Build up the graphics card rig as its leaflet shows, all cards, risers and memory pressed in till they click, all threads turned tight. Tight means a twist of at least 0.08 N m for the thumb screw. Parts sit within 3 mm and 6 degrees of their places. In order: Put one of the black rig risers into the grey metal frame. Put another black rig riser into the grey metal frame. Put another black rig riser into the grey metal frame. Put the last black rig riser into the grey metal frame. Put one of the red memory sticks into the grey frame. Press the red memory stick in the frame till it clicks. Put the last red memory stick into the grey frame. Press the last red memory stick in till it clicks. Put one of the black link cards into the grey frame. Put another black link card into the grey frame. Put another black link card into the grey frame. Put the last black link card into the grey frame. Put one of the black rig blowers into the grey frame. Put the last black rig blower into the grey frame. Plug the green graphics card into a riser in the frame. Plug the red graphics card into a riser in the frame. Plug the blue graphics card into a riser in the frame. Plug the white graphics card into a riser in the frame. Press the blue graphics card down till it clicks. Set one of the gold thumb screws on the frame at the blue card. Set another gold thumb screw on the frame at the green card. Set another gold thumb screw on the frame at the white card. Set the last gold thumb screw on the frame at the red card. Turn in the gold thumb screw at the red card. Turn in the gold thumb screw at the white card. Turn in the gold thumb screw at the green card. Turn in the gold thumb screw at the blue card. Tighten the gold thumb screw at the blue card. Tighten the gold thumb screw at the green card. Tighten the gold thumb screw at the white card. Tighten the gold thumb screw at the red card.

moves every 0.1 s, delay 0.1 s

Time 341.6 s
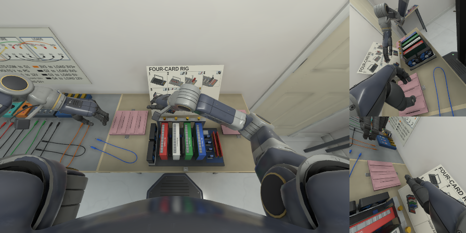C557 R486618331497600501436497577015t561598580i525618614m504636616r483631609l459614594e576600302 L416609314500600500402500483039t515480624i523427625m507426625r490460566l479461559e372553238 E500557

Rt476478513i497466451m500442442r505430443l517433460
Rt482485508r502476447l515467451
Rt492493502i500500494l506495473
Ri500500495m500500493l499500490
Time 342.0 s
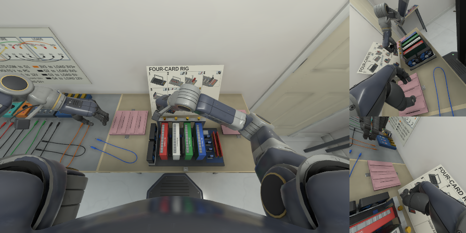C557 R486618331497600501436497577000t537570601i520542568m505540571r490536566l478537565e576600302 L416609314500600500402500483039t515480624i523427625m507426625r490460566l479461559e372553238 E500557

R501500499500499501500t499498500m500501495r500500498l500500498
R500500501500493502500l500500498
R499500503500488503500r500500499e510498497
R499500504501485504500l500500499
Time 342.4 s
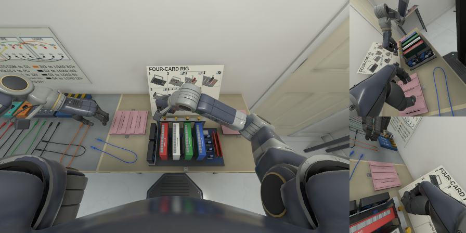C557 R485618331495600500433497574000t535566602i520542564m505540565r490537559l478537556e577600302 L416609314500600500402500483039t515480624i523427625m507426625r490460566l479461559e372553238 E500557

R499500504501484504500
R498499504501484505500
R498499505502484505500
R499500505502484504500
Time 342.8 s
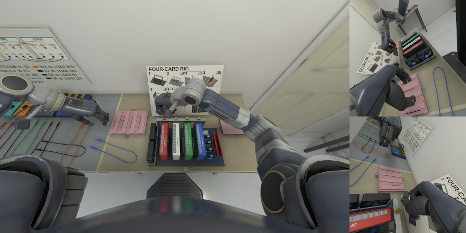C557 R484618333489599500417491556000t535565602i520542563m505540564r490537559l478537555e581600300 L415609314500600500402500483039t515480624i523427625m507426625r490460566l479461559e372553238 E500557

R499500504503484504500
R499500504503484505500
R499501504503484505500
R498502505503484505500
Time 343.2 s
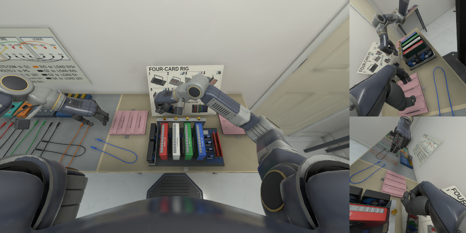C557 R483618336483599500407484533000t535565602i520542563m505540564r490537559l478537555e582600299 L415609314500600500402500483039t515480624i523427625m507426625r490460566l479461559e372553238 E500557

R498505504503484505500e498500502
R499511504504485504500
R499516504504486504500
R499520502502490503500
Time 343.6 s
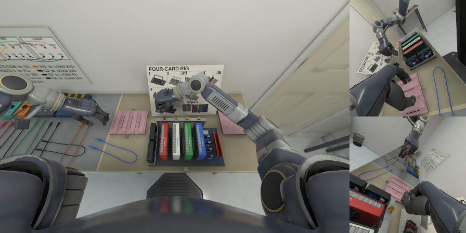C557 R481621338476597500403476509000t535565602i520542563m505540564r490537559l478537555e581601299 L415609314500600500402500483039t515480624i523427625m507426625r490460566l479461559e372553238 E500557

R501520500
R501513499501499500500
hold
hold
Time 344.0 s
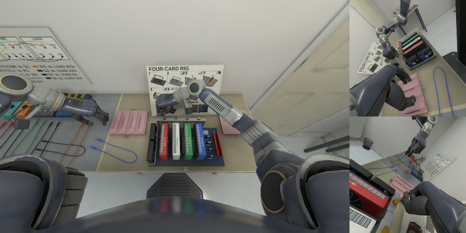C557 R481628339474597500403474500000t535565602i520542563m505540564r490537559l478537555e579604297 L415609314500600500402500483039t515480624i523427625m507426625r490460566l479461559e372553238 E500557

hold
R501503498
R501507496500501499500
R500506491
R501501486500500500500
